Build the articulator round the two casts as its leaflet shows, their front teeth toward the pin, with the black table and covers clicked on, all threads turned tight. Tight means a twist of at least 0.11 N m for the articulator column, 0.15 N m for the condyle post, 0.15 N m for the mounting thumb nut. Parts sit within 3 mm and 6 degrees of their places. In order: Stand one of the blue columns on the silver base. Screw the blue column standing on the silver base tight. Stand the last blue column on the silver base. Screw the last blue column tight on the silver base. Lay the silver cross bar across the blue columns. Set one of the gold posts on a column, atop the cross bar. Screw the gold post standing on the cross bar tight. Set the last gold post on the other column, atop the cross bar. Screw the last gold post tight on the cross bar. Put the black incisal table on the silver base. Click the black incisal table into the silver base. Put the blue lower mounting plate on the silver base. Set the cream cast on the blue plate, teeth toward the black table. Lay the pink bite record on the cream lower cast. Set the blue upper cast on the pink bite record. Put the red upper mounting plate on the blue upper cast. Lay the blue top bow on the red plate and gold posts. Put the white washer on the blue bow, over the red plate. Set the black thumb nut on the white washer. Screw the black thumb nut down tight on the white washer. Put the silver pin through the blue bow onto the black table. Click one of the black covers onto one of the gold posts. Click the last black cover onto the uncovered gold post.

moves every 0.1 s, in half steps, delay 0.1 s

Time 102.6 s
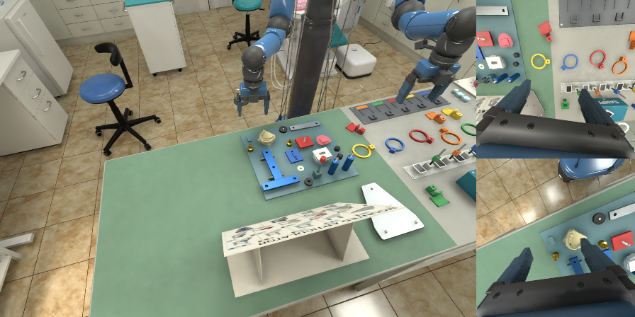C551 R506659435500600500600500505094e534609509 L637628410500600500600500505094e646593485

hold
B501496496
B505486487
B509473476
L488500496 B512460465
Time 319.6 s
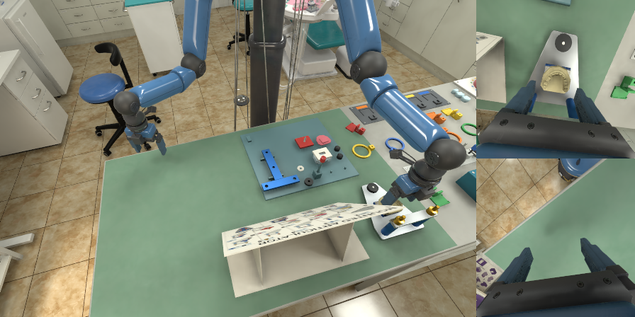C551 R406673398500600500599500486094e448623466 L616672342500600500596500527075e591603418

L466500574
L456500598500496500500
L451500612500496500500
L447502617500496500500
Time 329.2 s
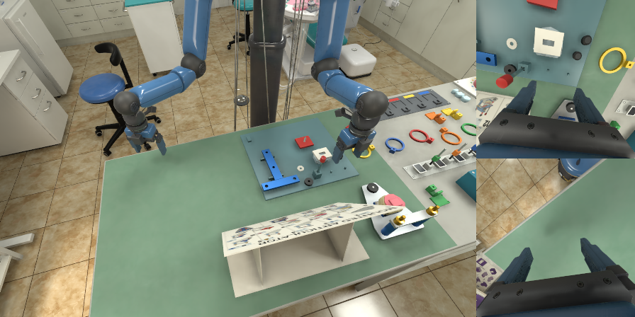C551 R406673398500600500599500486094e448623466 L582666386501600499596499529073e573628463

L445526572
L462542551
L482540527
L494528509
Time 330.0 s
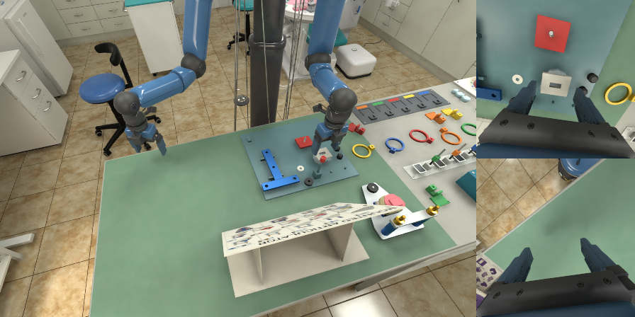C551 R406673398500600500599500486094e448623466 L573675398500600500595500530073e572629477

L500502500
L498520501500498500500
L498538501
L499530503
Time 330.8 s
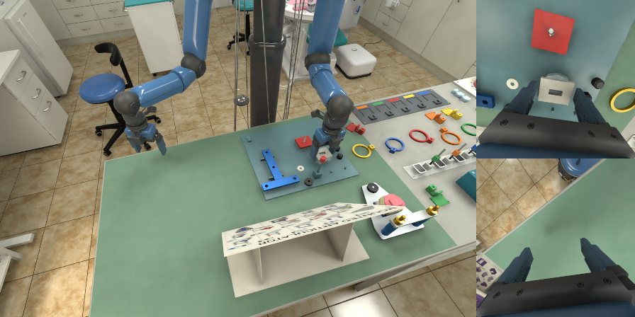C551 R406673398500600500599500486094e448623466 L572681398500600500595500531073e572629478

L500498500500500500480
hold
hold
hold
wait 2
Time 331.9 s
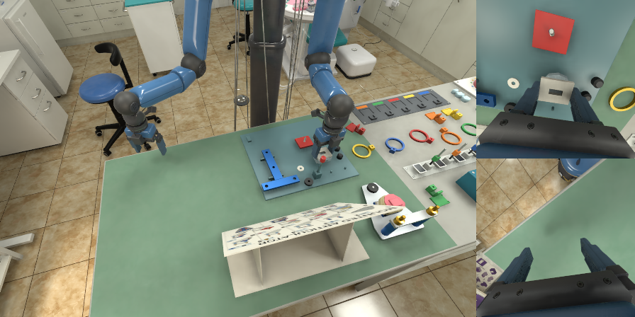C551 R406673398500600500599500486094e448623466 L572680398500600500595500531059e572629477

L501472502
hold
hold
hold
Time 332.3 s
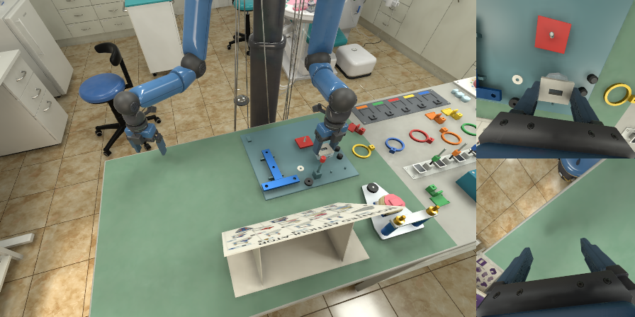C551 R406673398500600500599500486094e448623466 L573675398500600500595500531059e572629477

L504486492
L512470482
L529448461
L547434438500502500500
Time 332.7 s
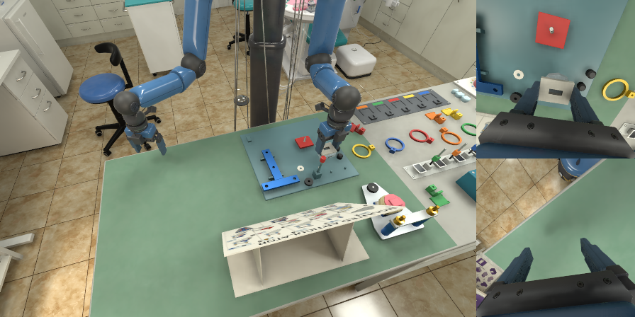C551 R406673399500600500599500486094e448623466 L576669394500600500595500531059e572629471

L563448419
L571472409500502500500
L573488405
L571494407499502498500
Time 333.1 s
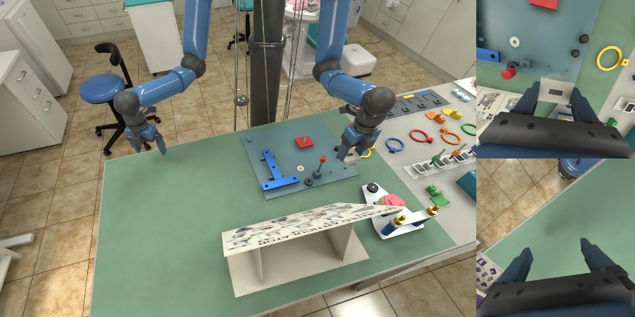C551 R406673398500600500599500486094e448623466 L589661377499600500596501529059e576626455

L573496408499504498500
L573498408
L571498409
L566498413499502498500
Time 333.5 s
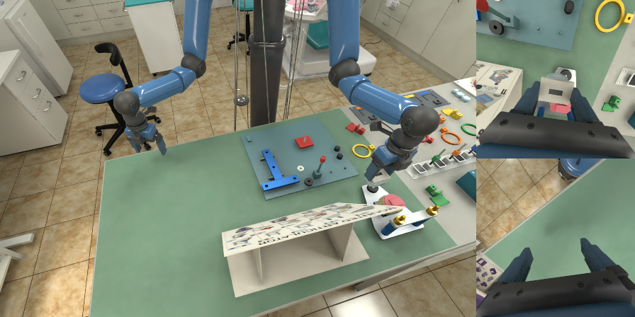C551 R406673398500600500599500486094e448623466 L607661354500600501596500528059e586614430

L551498433
L532498456
L516504477
L505508494
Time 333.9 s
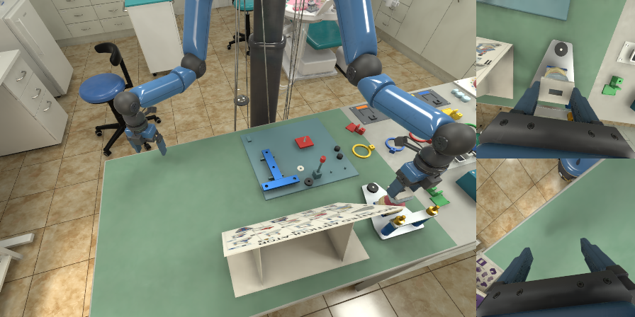C551 R406673398500600500599500486094e448623466 L616662343500600501596500527059e591604419

hold
L498500501
hold
hold
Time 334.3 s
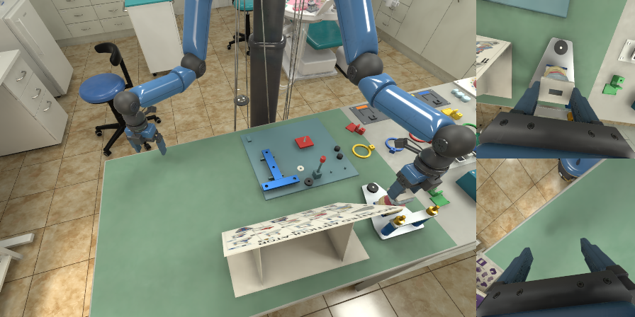C551 R406673398500600500599500486094e448623466 L616662343500600500596500527059e591604419

L500506500
L500510500
L500506500
L500502500
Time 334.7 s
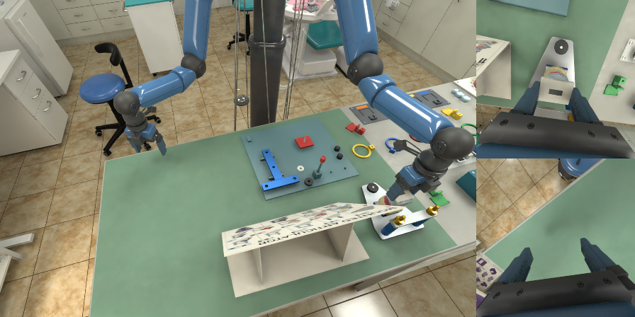C551 R406673398500600500599500486094e448623466 L616664343500600500596500527059e591604419

L500504500
L500508500
L500510500
L499508503
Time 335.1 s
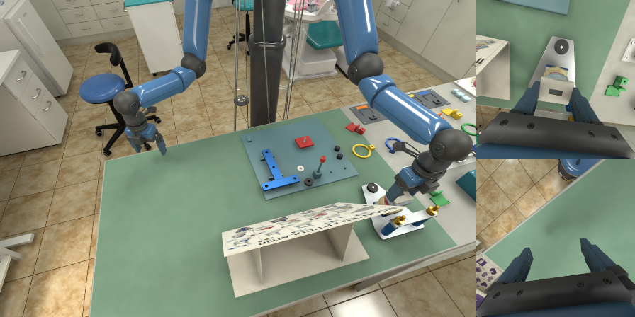C551 R406673398500600500599500486094e448623466 L616666343500600500596500527059e591604419

L499504503
hold
hold
L500502500500502500510
L500502500500502500509
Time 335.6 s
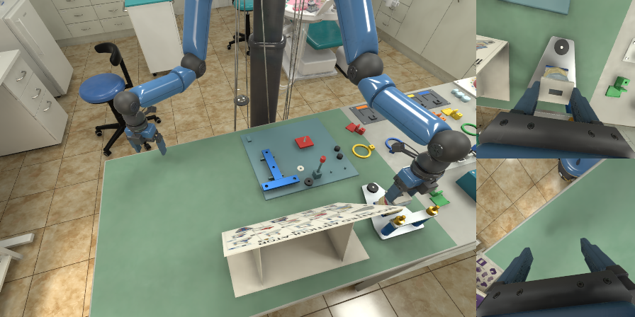C551 R406673398500600500599500486094e448623466 L616667343500600500596500527059e591604419

hold
hold
hold
hold
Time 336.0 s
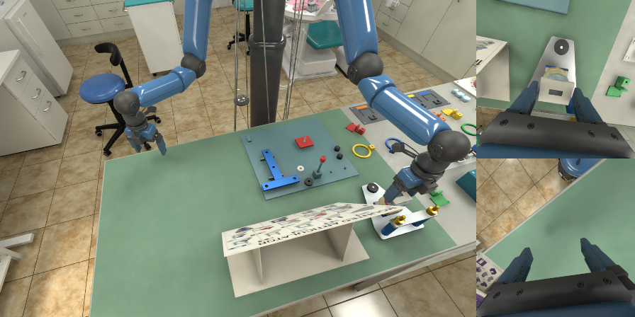C551 R406673398500600500599500486094e448623466 L616667343500600500597500526068e591604419

L500492500
L500478500
L500476500
L501488502
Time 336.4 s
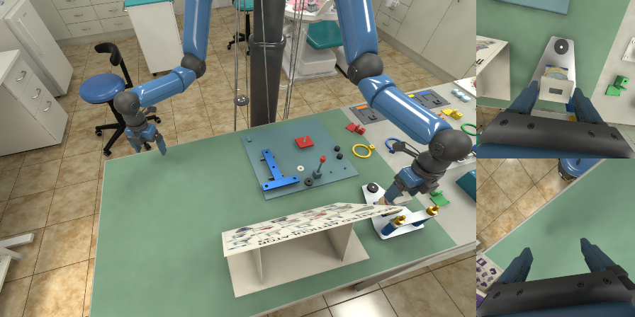C551 R406673398500600500599500486094e448623466 L616664343500600500597500526068e591604419

L499496503
hold
L492498510500500500507
L481498525
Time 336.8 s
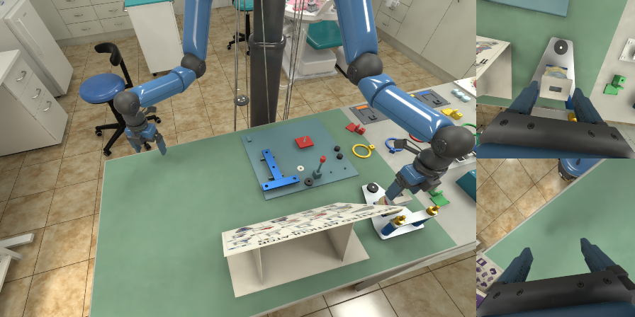C551 R406673398500600500599500486094e448623466 L616663343500600500597500526068e591605420

L464500550
L444500578
L431500594500498500500
L426500600
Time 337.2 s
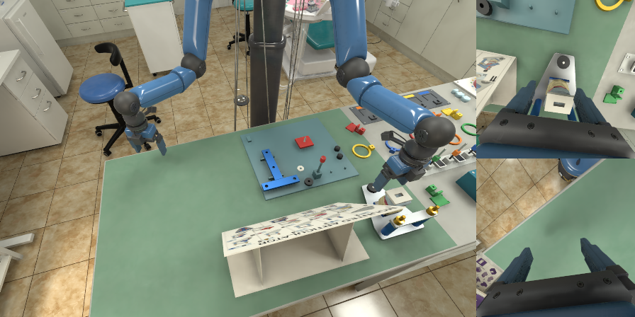C551 R406673398500600500599500486094e448623466 L606663356500600500596500526075e583618436

L427502602
L427502602
L427502602
L425502603
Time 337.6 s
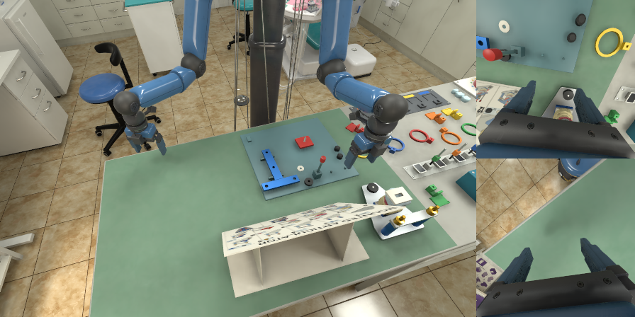C551 R406673398500600500599500486094e448623466 L589663379501600499596500527075e575627458

L425500603
L427500602
L427504602501498502500
L428508599
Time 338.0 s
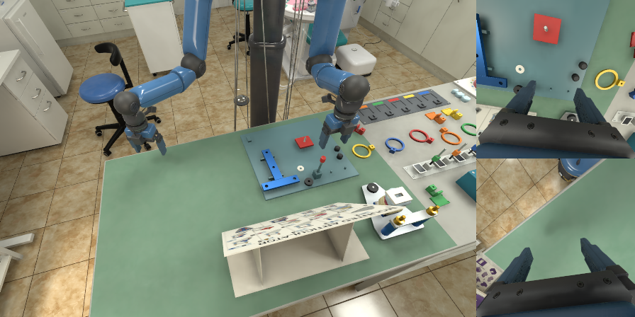C551 R406673398500600500599500486094e448623466 L573663401501600499596499527075e572629480

L438524587
L454546564
L471552539
L486540519
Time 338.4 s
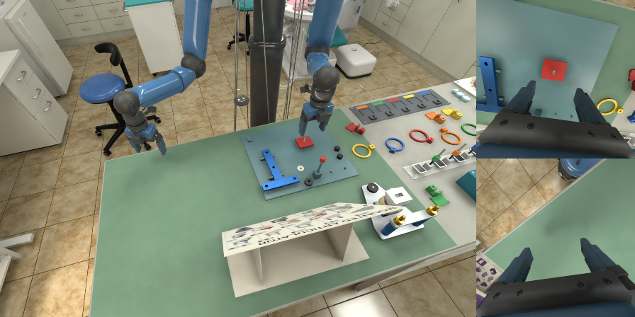C551 R406673399500600500599500486094e448623466 L561668417501600499596500528075e575628493

L496522505
hold
hold
hold
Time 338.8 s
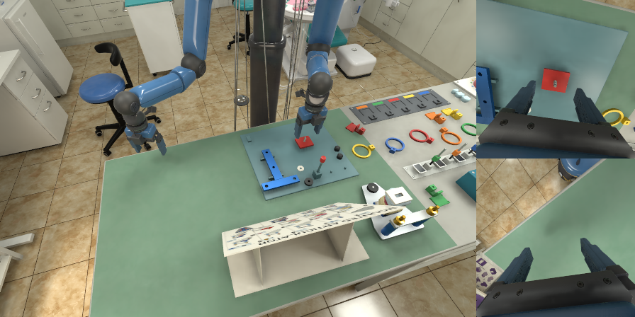C551 R406673398500600500599500486094e448623466 L560674419500600500596500528075e576627496

L498522501
L498544501
L498552501
L500548500
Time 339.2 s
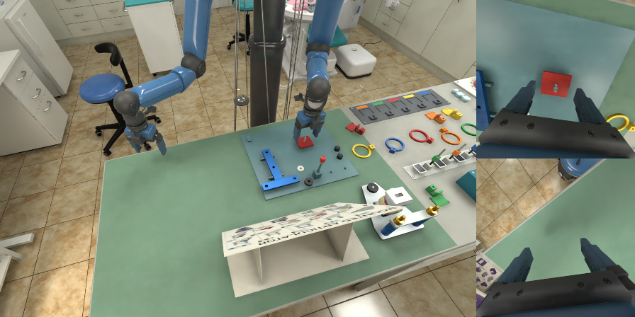C551 R406673399500600500599500486094e448623466 L559682419500600500596500528075e576627497

L500532500
L500516500
hold
hold
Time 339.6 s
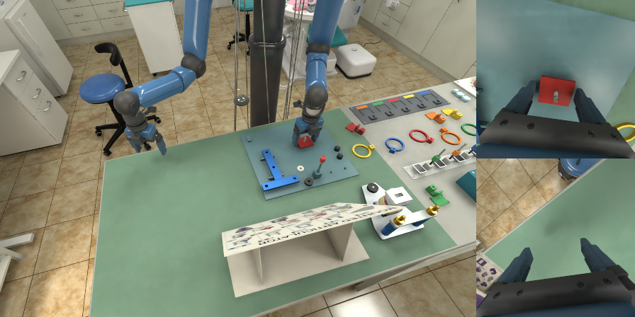C551 R406673398500600500599500486094e448623466 L559687419500600500596500528075e576627497

L500498500500500500480
hold
hold
hold
hold
